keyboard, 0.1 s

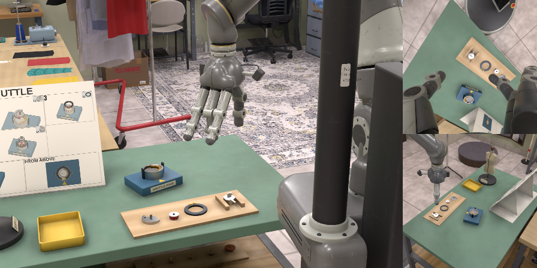R 49 467 1321, 2 100 -2, -54 -1 -84, 98, tips 0 -67 176, 30 119 162, 0 54 178, -30 119 162. Camera 678, -1 35 94, 100 2 0

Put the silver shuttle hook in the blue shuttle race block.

> a20 f15 s10 q6 x19 thumb 0 2 1 middle 0 -3 -4
